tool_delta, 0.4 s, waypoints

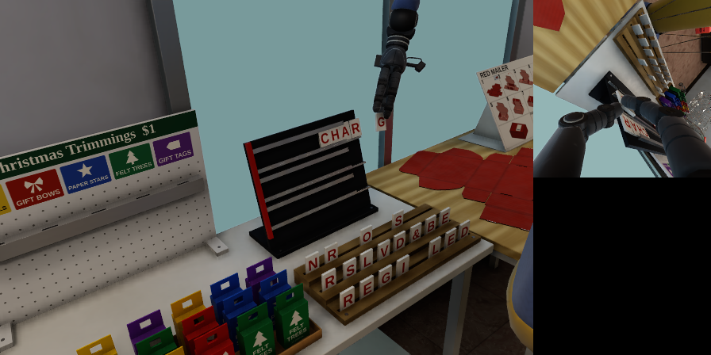R 290 368 1129, -31 85 -44, -18 -50 -85, 22, tips 0 -10 175, 15 8 176, -15 63 178. Camera 627, -4 43 90, 100 9 0

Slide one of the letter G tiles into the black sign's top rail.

R473475501497501502485t500510496i500483491m500500500
